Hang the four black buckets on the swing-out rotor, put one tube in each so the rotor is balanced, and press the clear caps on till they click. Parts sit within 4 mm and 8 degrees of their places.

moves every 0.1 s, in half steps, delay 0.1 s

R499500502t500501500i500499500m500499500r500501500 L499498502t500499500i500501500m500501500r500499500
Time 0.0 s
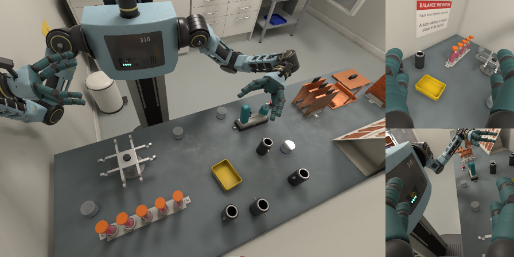C555 R422588352590516541535529411112t519434631i519566631m481566631r481434631e362645368 L561613355441517421420478556111t519566631i519434631m481434631r481566631e555642452

R495500515t500512500i500488500m500488500r500512500 L509506493503498499500t500488500i500512500m500512500r500488500
R491500537 L524518479505492498500t500488500i500512500m500512500r500488500
R484500564t500511499i500489499m500489499r500511499 L542530466510484495500t500489500i500511500m500511500r500489500
R480498586t500503500i500494501m500494501r500506501 L552538455515472493500t500496500i500507501m500507501r500493501
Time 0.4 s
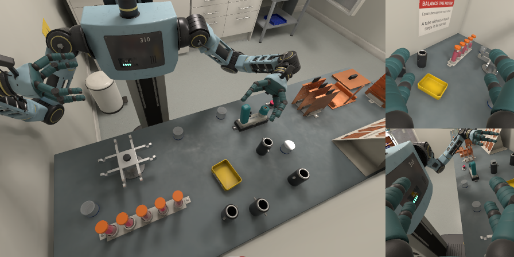C555 R421589356590516540535529411092t519446631i519554631m481554631r481446631e362646371 L564615352444520420418477552092t519554631i519445631m481445631r481555631e556641451

R478500592t500519500i500472500m500472500r500528500 L558542450520464490500t500482501i500528501m500528501r500472501
R480500586t500508501i500489501m500489501r500511501 L561544447523460489500t500493501i500511501m500511501r500489501
R484500564t500521499i500470497m500470497r500530497 L561544447526458488500t500478499i500532496m500532496r500468496
R490500539t500491499i500512498m500512498r500488498 L562546445526456488500t500508499i500488498m500488498r500512498
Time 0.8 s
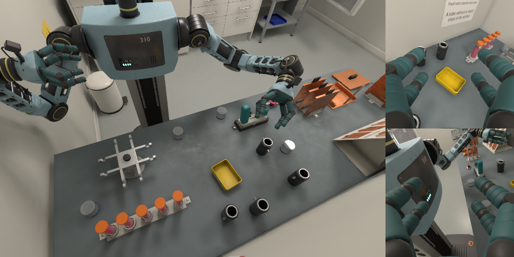C555 R418588368590516540534529411063t519458632i519538633m481538633r481462633e361649376 L573621345458530414410477536064t519543632i519462633m481462633r481538633e559639450

L562546445526456488500
L562544443526456488500t500514499
L562544443526456488500
Ri500504500m500504500r500496500 L562544443526456488500
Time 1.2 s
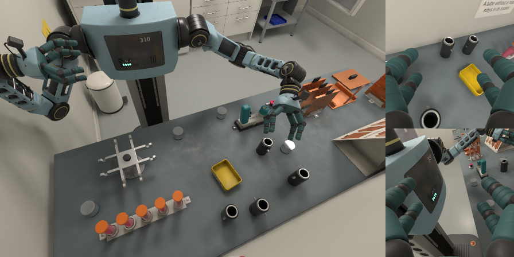C555 R418589371590516540535529411083t519450631i519549631m481549631r481451631e361650378 L585630334483547413402479507083t519550631i519451631m481451631r481549631e565630449

L562544443526458488500
R497500501 L562544445526458488500
L564546446524456487500
L567546447524456485500e519466428
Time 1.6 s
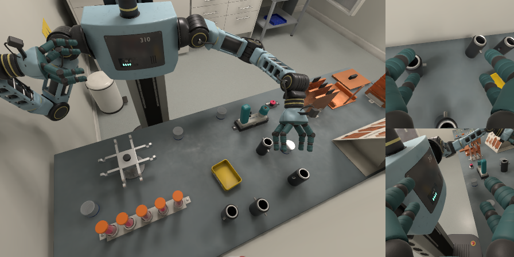C555 R418589371590516541535529411085t519449631i519551631m481551631r481449631e361650378 L595638325505559420403485483084t519551631i519450631m481450631r481550631e572619442

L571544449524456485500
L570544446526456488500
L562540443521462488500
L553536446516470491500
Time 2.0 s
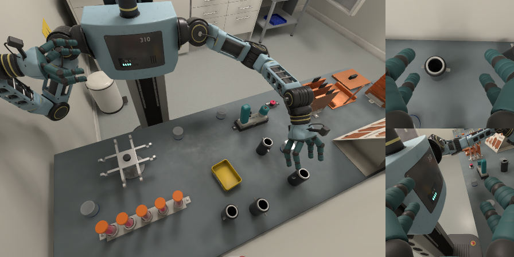C555 R418589371590516541535529411085t519449631i519551631m481551631r481449631e361650378 L607646317526568432409495460084t519551631i519450631m481450631r481550631e572621427

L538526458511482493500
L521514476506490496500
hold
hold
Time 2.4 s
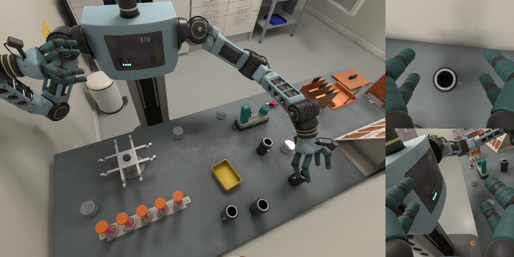C555 R418589371590516541535529411085t519449631i519551631m481551631r481449631e361650378 L613650312533571438412499453084t519551631i519450631m481450631r481550631e569623418

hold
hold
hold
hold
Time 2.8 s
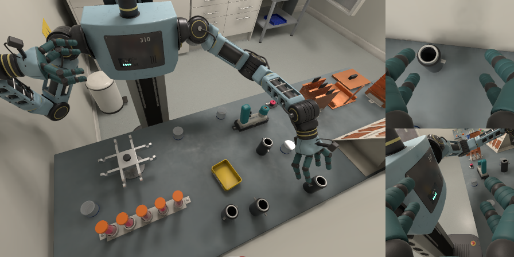C555 R418589371590516541535529411085t519449631i519551631m481551631r481449631e361650378 L613650312534571438412500452084t519551631i519450631m481450631r481550631e569623418

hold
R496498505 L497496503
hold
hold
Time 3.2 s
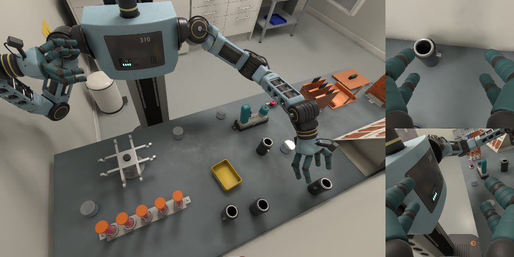C555 R418588371590516541535529411085t519449631i519551631m481551631r481449631e361650378 L613650312534571438412500452084t519551631i519450631m481450631r481550631e569623418

hold
hold
L522500493497500497500t500493500i500507500m500507500r500493500
L549502481491500495500t500496501i500506501m500506501r500494501
L581510469482500490500t500483500i500526499m500526499r500474499
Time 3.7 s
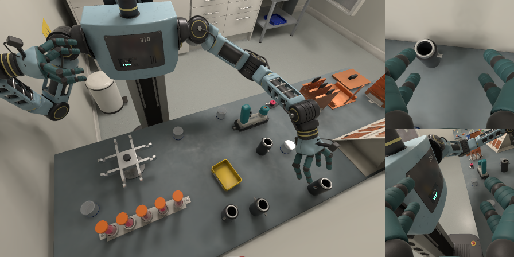C555 R417588371590516541535529411085t519449631i519551631m481551631r481449631e361650378 L615650311534569437412500452076t519546631i519454631m481454631r481546631e569623416

L599520461475500487500t500496500i500504500m500504500r500496500
L588536467477500486500t500497499i500502499m500502499r500498499
L563548478482500490500t500501499
L534554489490498492500
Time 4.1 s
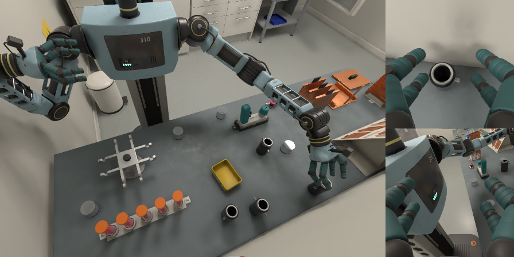C555 R418588371590516541535529411085t519449631i519551631m481551631r481449631e361650378 L629654305538560429412500453062t519540631i519461631m481461631r481539631e566623408

L516550497
L504536499
hold
hold
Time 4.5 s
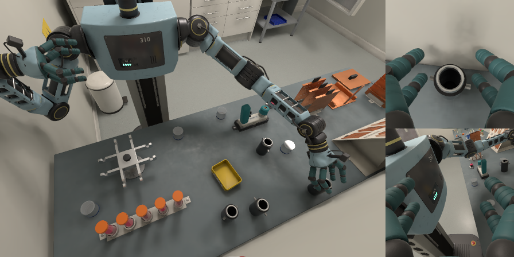C555 R418588371590516541535529411085t519449631i519551631m481551631r481449631e361650378 L632661304539557428412500452062t519539631i519461631m481461631r481539631e564624405

hold
hold
hold
L497500503t500488500i500512500m500512500r500488500
hold
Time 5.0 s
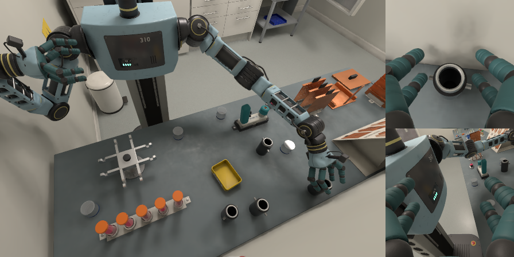C555 R417588371590516541535529411085t519449631i519551631m481551631r481449631e361650378 L632661304539557428412500452057t519537631i519463631m481463631r481537631e564624405

Lt500488500i500512500m500512500r500488500
L499500502t500495500i500505500m500505500r500495500
Li500504499m500505499r500495499
Lt500495498i500510497m500512497r500487497
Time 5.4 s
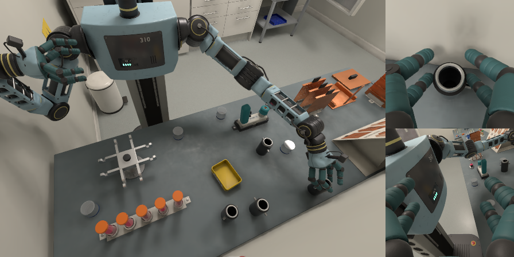C555 R417588371590516541535529411085t519449631i519551631m481551631r481449631e361650378 L632662304539557428412500452036t519526631i519473631m481470631r481530631e564625405

Lt500491497i500517495m500520494r500480494
hold
Li500508498
hold
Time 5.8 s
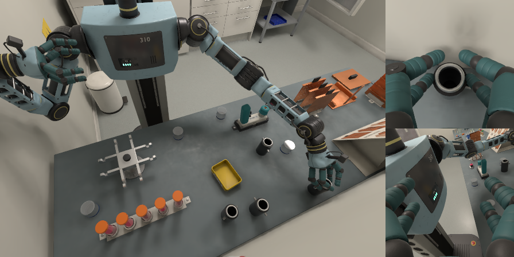C555 R417588371590516541535529411085t519449631i519551631m481551631r481449631e361650378 L632662304539557428412500452013t519518628i519488627m481472631r481529631e564624405

hold
L497494503
L495476502
L487454502500502500500
L458432500500508500500
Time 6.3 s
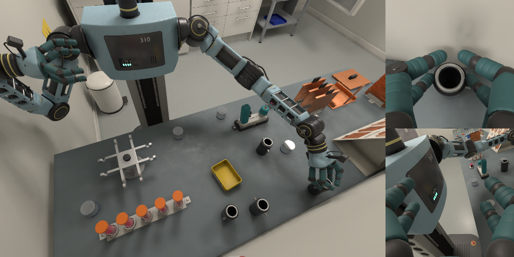C555 R418588371590516541535529411085t519449631i519551631m481551631r481449631e361650378 L631661304539558428412500452011t519517628i519489627m481472631r481529631e564624405

L422424500500514500500e519504549
L391428502500520500500e518508557
L372436502500524500500e516508557
L360444501500526500500e512504549
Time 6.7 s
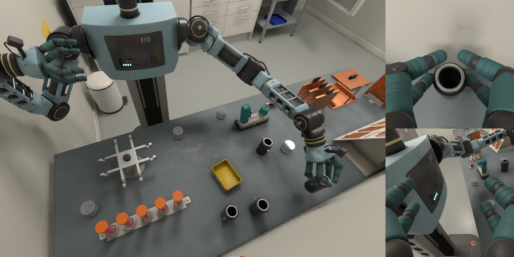C555 R418588371590516541535529411085t519449631i519551631m481551631r481449631e361650378 L617649304533558425408501460011t519517628i519489627m481472631r481529631e567625414

L356452500500528500500e509502539
L352456499499528502500
L351458501499528502500
L351458501499528502500
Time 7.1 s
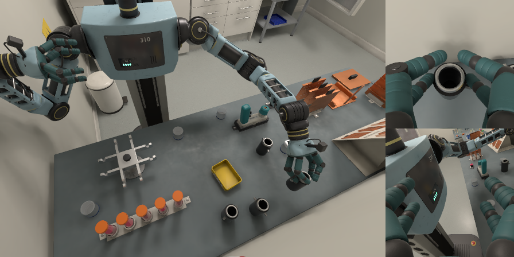C555 R418588371590516541535529411085t519449631i519551631m481551631r481449631e361650378 L597643303524557422404501472011t519517628i519489627m481472631r481529631e568625419

L353460501500528500500
L353460501500528500500
L353460501500528500500
L353460503499528502500
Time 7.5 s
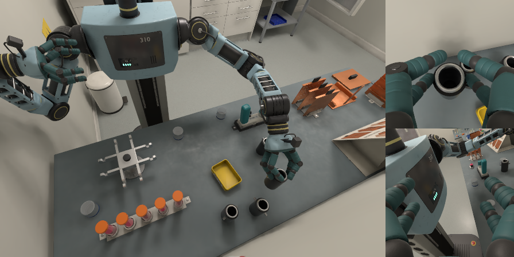C555 R418588371590516541535529411085t519449631i519551631m481551631r481449631e361650378 L574637302512557419401501486011t519517628i519489627m481472631r481529631e569625421

L353458503499530502500e488512473
L354458506499530502500e485514465
L353458508500528500500
L354458510500528500500
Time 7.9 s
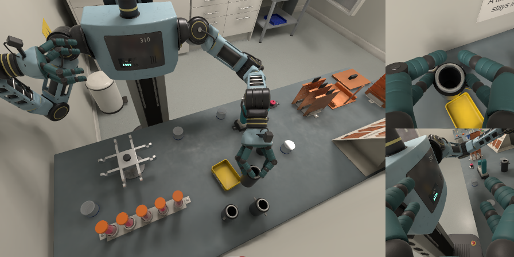C555 R417588371590516541535529411085t519449631i519551631m481551631r481449631e361650378 L548630302498557418400501503011t519517628i519489627m481472631r481529631e567627416

L354458512500528500500
L354458512499528502500
L355458515499528502500
L357458515500528500500
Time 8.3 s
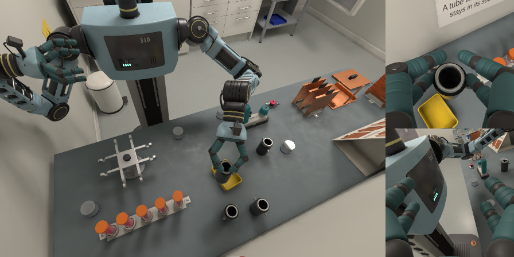C555 R417588371590516541535529411085t519449631i519551631m481551631r481449631e361650378 L525624304486557419402501517011t519517628i519489627m481472631r481529631e563628408

L356460517500528500500
L357460520500528500500e452502430
L357460520500528500500e447500428
L359458522499528502500e442496429
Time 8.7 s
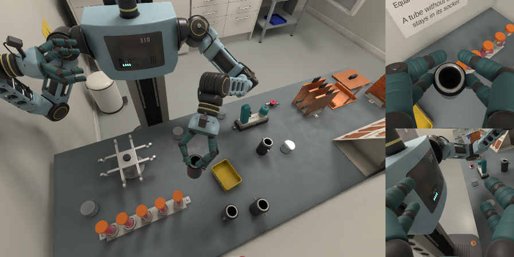C555 R417588371590516541535529411085t519449631i519551631m481551631r481449631e361650378 L502618306475558422405501532011t519517628i519489627m481472631r481529631e557629397

L358458524499526502500e440490428
L359460527500526500500e438486429
L359460527500528500500e433482432
L358460529500528500500e428480434
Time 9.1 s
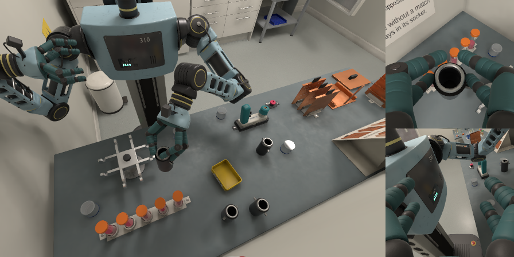C555 R417588371590516541535529411085t519449631i519551631m481551631r481449631e361650378 L482612308465558426410501543011t519517628i519489627m481472631r481529631e550627388

L360460529499528502500
L360460529499528502500
L360460529500526500500
L360466529500526500500
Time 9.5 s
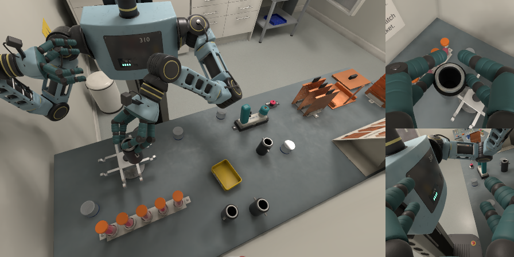C555 R417588371590516541535529411085t519449631i519551631m481551631r481449631e361650378 L456606313453558433418500558011t519517628i519489627m481472631r481529631e535622375

L360478531500526500500e410478460
L367504529499528502500
L376534526499528502500
L401572522499526502500
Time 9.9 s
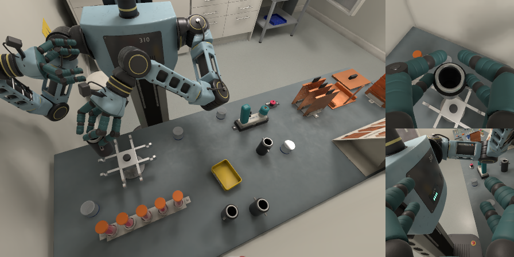C555 R417588371590515541535529411085t519449631i519551631m481551631r481449631e361650378 L433605316444558441428501569011t519517628i519489627m481472631r481529631e521620370

L428604517499526502500
L459628513499526502500
L480636508499526502500e520568539
L496624505499520502500e522562540
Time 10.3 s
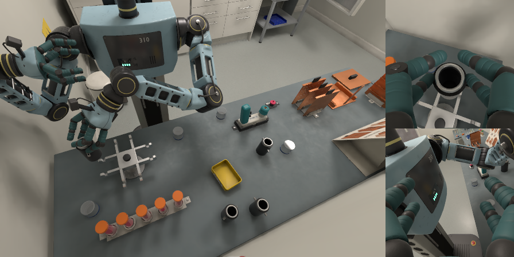C555 R417588371590516541535529411085t519449631i519551631m481551631r481449631e361650378 L424620318437558448437501577011t519517628i519489627m481472631r481529631e519625372

L501602504500514500500
L502566505
hold
hold
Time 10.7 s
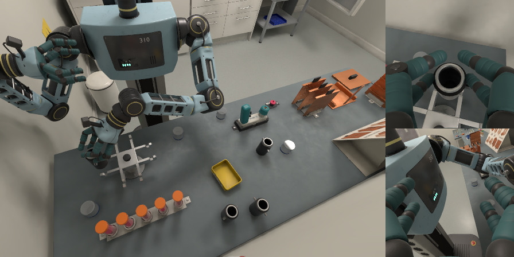C555 R417588371590516541535529411085t519449631i519551631m481551631r481449631e361650378 L423636319433558453443501582011t519517628i519489627m481472631r481529631e522633377

hold
hold
hold
hold
hold
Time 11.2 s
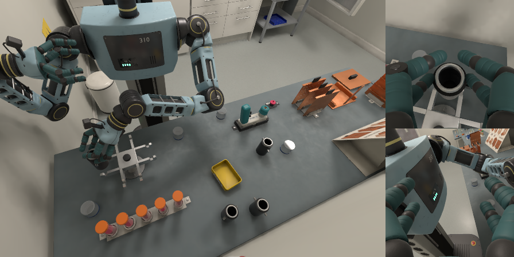C555 R417588371590515541535529411085t519449631i519551631m481551631r481449631e361650378 L423637319433558453443501582011t519517628i519489627m481472631r481529631e523634378

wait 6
L504500501499500502500
L506506500499502502500
L506518500
L506532502
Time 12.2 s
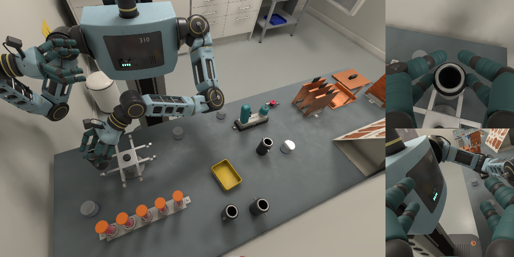C555 R417588371590515541535529411085t519449631i519551631m481551631r481449631e361650378 L423637318433557453443500582011t519517628i519489627m481472631r481529631e523634378

L503548503
L501562503
L501566503
L503566503
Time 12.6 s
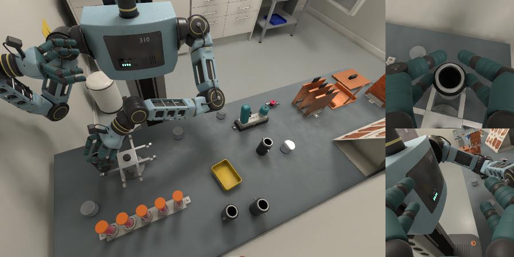C555 R417588371590515541535529411085t519449631i519551631m481551631r481449631e361650378 L424646318432557454444500583011t519517628i519489627m481472631r481529631e524638381

L503556503
L502546505
hold
L502514505
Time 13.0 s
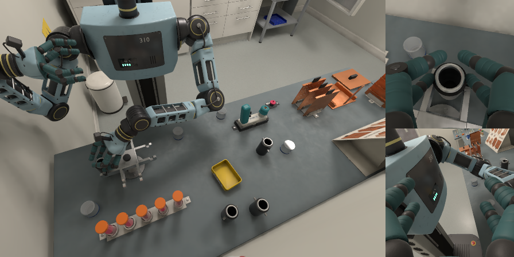C555 R417588371590516541535529411085t519449631i519551631m481551631r481449631e361650378 L424655318432557454444500583011t519517628i519489627m481472631r481529631e525641384

hold
L501500503
hold
hold
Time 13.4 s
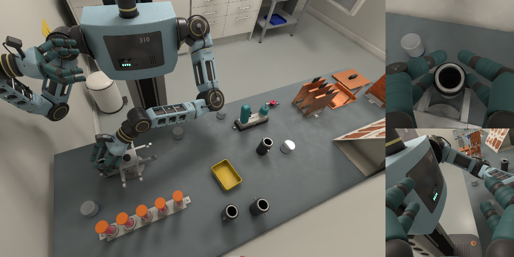C555 R417588371590515541535529411085t519449631i519551631m481551631r481449631e361650378 L424656318432557454444500583011t519517628i519489627m481472631r481529631e525641384

hold
hold
hold
hold
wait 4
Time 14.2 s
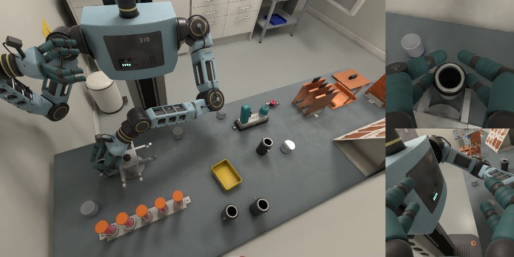C555 R417588371590515541535529411085t519449631i519551631m481551631r481449631e361650378 L424656318432557454444500583011t519517628i519489627m481472631r481529631e525641384

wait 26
L503498503t500502501i500497501m500516496r500484496
L503500503t500514503i500484504m500502500r500497500
Lt500527504i500468505m500485501r500514501
Lt500530502i500465503m500478500r500521500
Lm500479500r500521500
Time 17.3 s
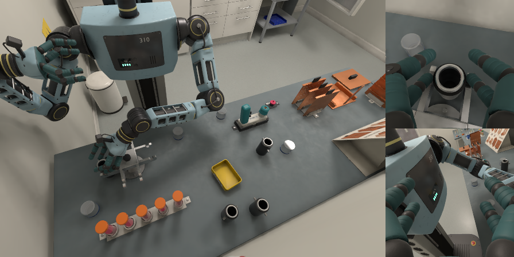C555 R417588371590515541535529411085t519449631i519551631m481551631r481449631e361650378 L424656319432557454444500583061t519541632i519464632m481461632r481539632e525641384

L501496503i500486499m500488499r500512499
L501474503
L504450499
L519436488500496500500e503480484
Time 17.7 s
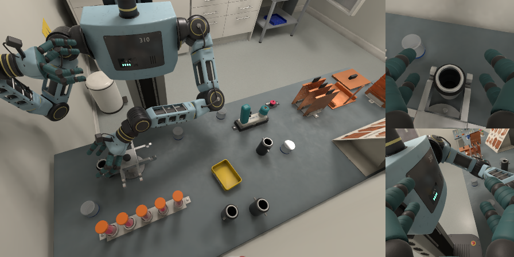C555 R417588371590515541535529411085t519449631i519551631m481551631r481449631e361650378 L424653318432557454444500583084t519551631i519450631m481449631r481550631e525640383

L540436472500492500500e510478484
L566448451503486499500
L590462432505480498500
L604478420505476498500
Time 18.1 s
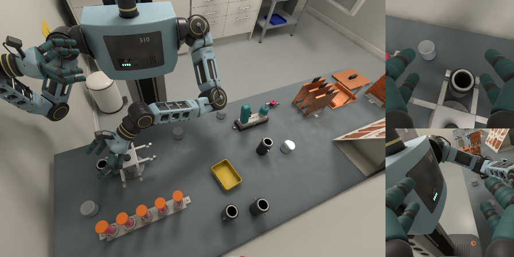C555 R417588371590515541535529411085t519449631i519551631m481551631r481449631e361650378 L433645312436558450439500579084t519551631i519450631m481449631r481551631e528636381

L612488417505474498500
L615494415504474495500
L618498419504474495500
L618500423504474495500
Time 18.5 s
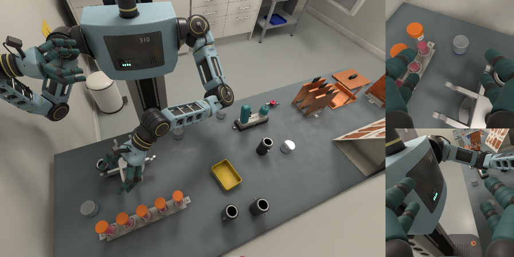C555 R417588371590515541535529411085t519449631i519551631m481551631r481449631e361650378 L451643298444561444428499570084t519551631i519450631m481449631r481551631e534632381

L623502427503472497500
L627502434503472497500e528486506
L631500442504472495500e529486508
L634502452506474496500e530486511
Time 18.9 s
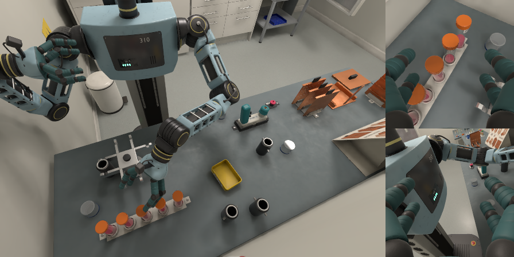C555 R417588371590515541535529411085t519449631i519551631m481551631r481449631e361650378 L471644287454563438419499558084t519551631i519450631m481449631r481551631e539629382

L637500459506474496500
L641502467506474496500
L642502476504472495500
L642502482503472497500
